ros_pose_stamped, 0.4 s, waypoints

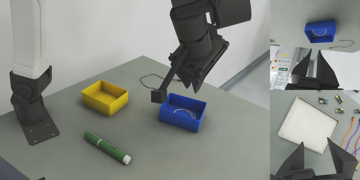R 333 -301 108, 44 10 -89, 69 -67 27, 75. L 370 75 106, 55 11 -83, -13 99 4, 22. Camera 3 -224 394, 48 68 -55, 83 -56 2
right_pose: {position: {x: 0.3325, y: -0.3005, z: 0.1081}, orientation: {x: 0.887, y: 0.401, z: 0.225, w: 0.048}}
right_gripper: {position: 0.0750}
left_pose: {position: {x: 0.3703, y: 0.0745, z: 0.1062}, orientation: {x: -0.057, y: 0.954, z: 0.041, w: 0.292}}
left_gripper: {position: 0.0220}

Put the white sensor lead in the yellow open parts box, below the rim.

left_pose: {position: {x: 0.3772, y: 0.0640, z: 0.0764}, orientation: {x: -0.117, y: 0.949, z: 0.038, w: 0.289}}
